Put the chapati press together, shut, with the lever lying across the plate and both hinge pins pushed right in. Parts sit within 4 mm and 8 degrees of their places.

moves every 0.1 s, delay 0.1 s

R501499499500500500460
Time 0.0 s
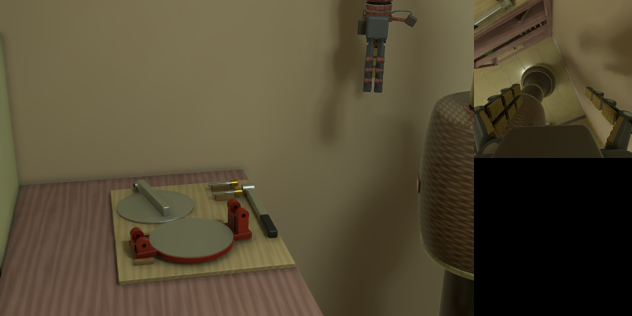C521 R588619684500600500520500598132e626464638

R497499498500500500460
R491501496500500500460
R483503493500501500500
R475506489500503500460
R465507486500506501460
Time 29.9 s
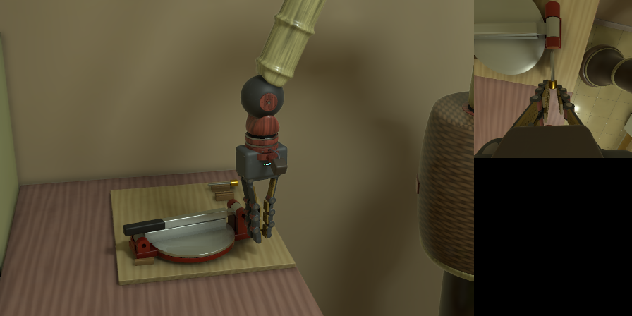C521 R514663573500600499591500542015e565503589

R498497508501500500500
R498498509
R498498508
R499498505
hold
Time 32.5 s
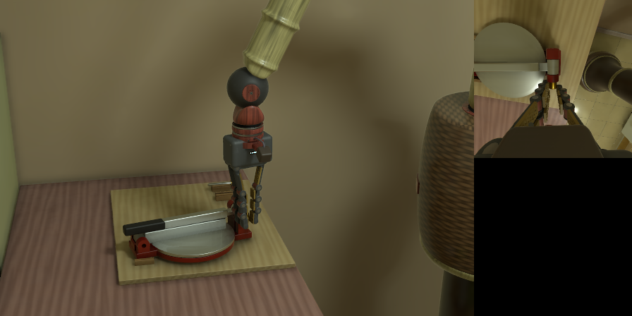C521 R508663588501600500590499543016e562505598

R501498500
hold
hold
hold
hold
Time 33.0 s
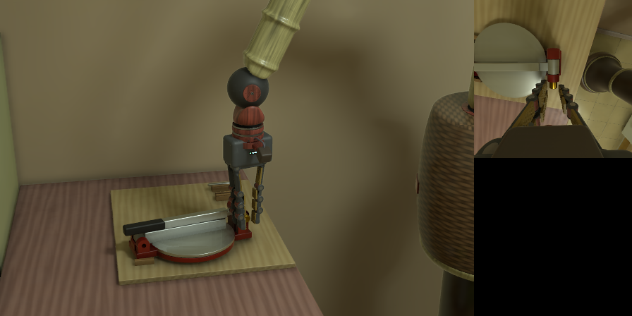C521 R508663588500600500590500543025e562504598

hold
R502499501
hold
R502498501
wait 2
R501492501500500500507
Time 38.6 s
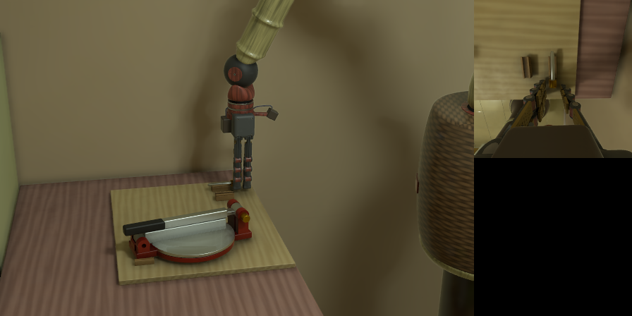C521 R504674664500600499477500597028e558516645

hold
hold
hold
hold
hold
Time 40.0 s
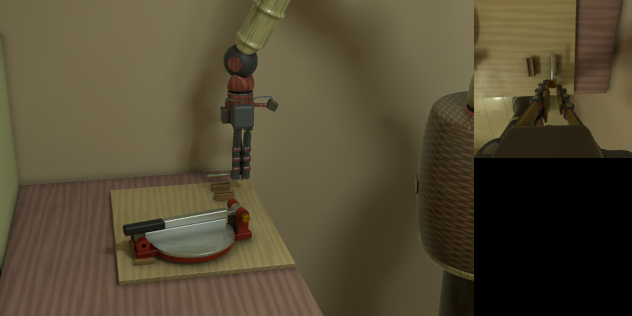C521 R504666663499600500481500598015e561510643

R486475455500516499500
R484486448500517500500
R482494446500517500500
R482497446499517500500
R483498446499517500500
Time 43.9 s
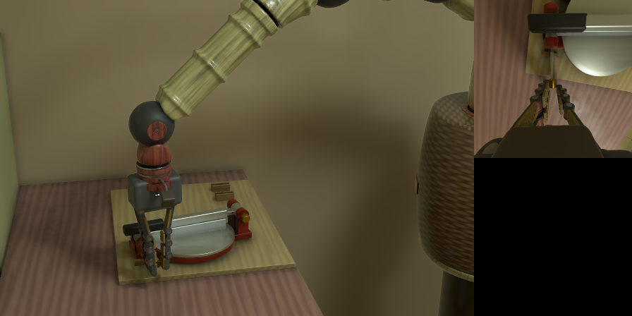C521 R464670551500600501591500542015e545538579

R499498507
R498497508
R498497509
R498497508
R500498507
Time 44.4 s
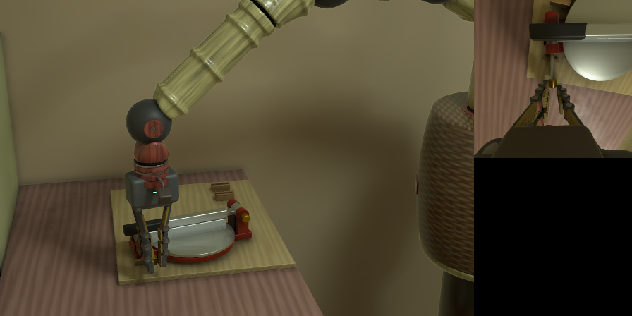C521 R462670554500600500591500542015e545539580

hold
hold
R501498504
R501498505
R499499509
R497499514
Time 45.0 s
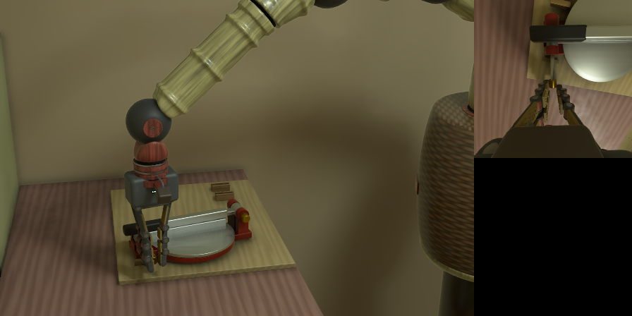C521 R462670555500600500591500542015e544539581

R495499519
R494498521
R493498523
R493499522
R494499520501501501500
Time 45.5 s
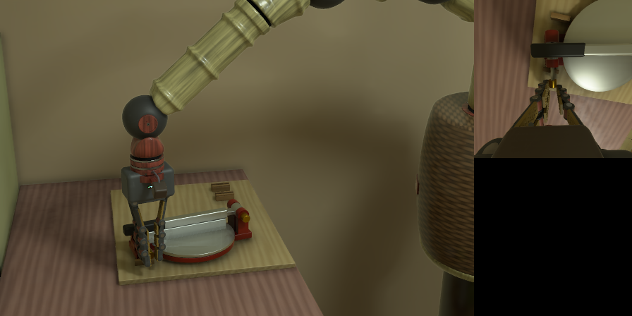C521 R459670561500600500591500542015e543540585

R496499518
R497499515
R498499512
hold
hold
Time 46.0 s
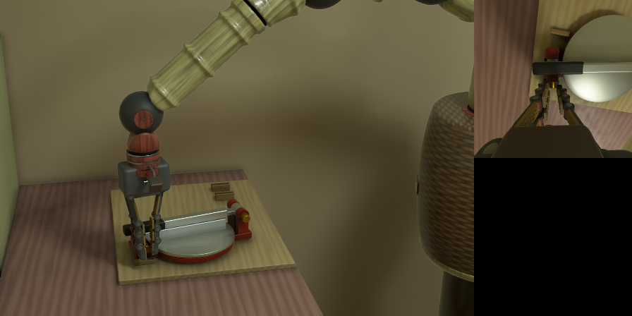C521 R457670567500600499591500541015e542540588

hold
R501498504
R502498501502501501510
hold
R502498501
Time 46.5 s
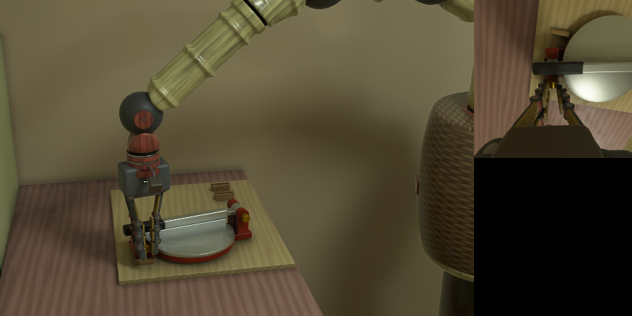C521 R457670567499600500591500541015e542540588

R502498501501500500500
hold
hold
hold
hold
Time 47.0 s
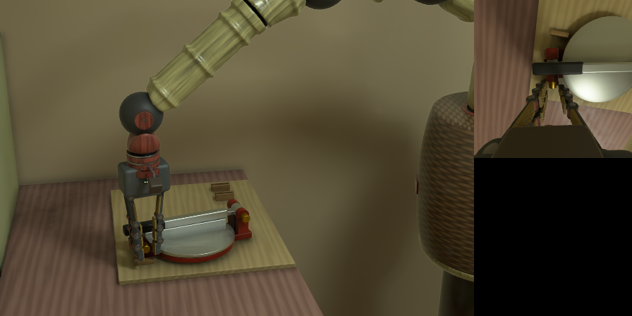C521 R457670567500600501591500541025e542540587

R502498501
hold
hold
R503495497500500500525
R505492492
R510485486
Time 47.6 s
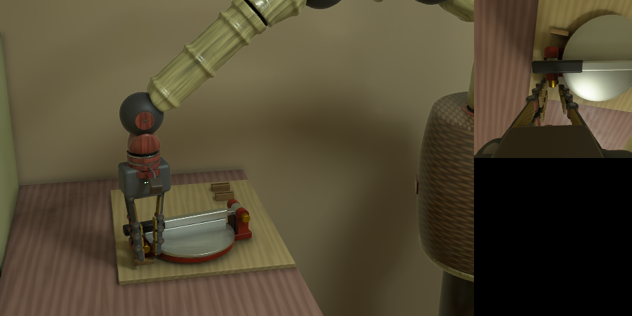C521 R457669566500600501591500541025e542540587

R514479481
R518470477
R522466476
R521467479
R518471481
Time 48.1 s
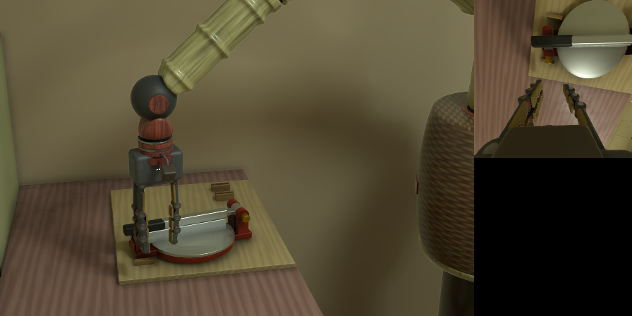C521 R465657555499600502591500541049e548529582

R514477486
R511482489
R507489494
R505493497
hold
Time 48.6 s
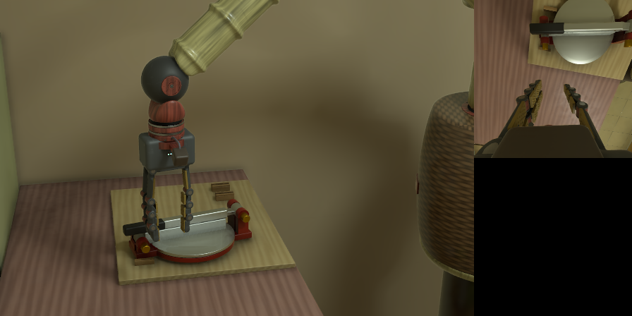C521 R470649548499600502591500541050e553519578

hold
hold
hold
hold
hold
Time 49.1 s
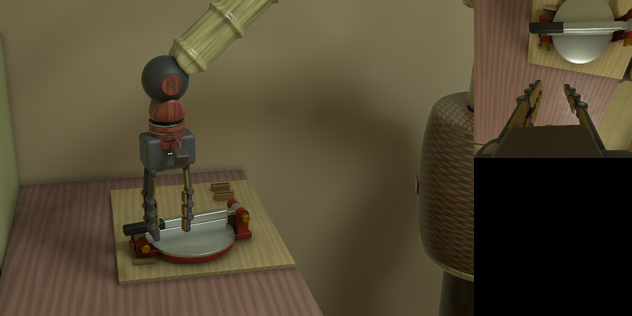C521 R471648548500600501591500541050e553519578

hold
hold
hold
hold
hold
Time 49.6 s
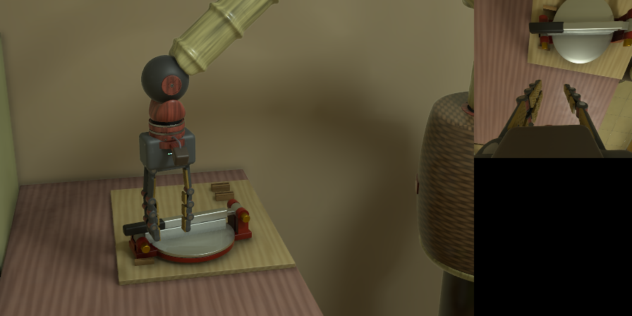C521 R471648548500600501591500541050e553519578

done
